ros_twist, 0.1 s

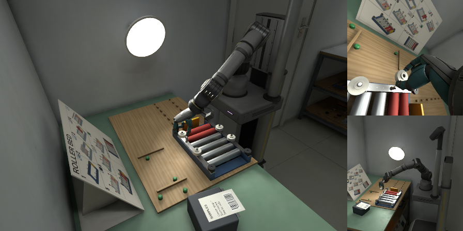R 514 205 106, 1 0 -100, 86 -50 1, 15, tips 12 20 105, 13 59 105, 5 37 55. Base. Camera 851 795 647, -38 -74 -55, -88 48 -4

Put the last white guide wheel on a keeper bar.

twist: {linear: {x: -0.018, y: -0.003, z: -0.036}, angular: {x: 0.00, y: 0.00, z: 0.00}}
gripper: {position: 0.001}
thumb: {thumb_x: 0.000, thumb_y: 0.000, thumb_z: 0.000}
index: {index_x: 0.000, index_y: 0.000, index_z: 0.000}
middle: {middle_x: 0.000, middle_y: 0.000, middle_z: 0.000}
cmd_vel: {linear: {x: 0.000, y: 0.000}, angular: {z: 0.00}}
